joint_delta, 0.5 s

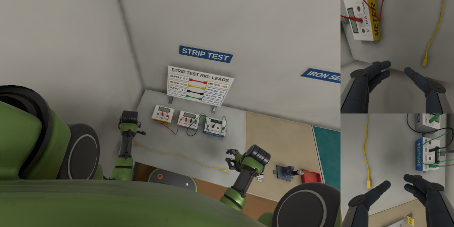R joints 25 -19 109 0 -108 -34, 336 -285 138, 39 21 -90, 91 5 41, 28, tips 0 -23 145, 12 22 147, -12 22 147. L joints 15 -18 110 -12 -107 -19, 355 315 144, 39 9 -92, -92 9 -38, 28, tips 0 23 146, 12 -22 147, -12 -22 147. Torso joints 778. Base. Camera 92 16 1014, 44 12 -89, 26 -97 0

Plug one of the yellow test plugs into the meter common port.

R454522344400491647501t500499500i500500500m500501500 L588575283453457414501t500500500i500500500m500500500 B500500500
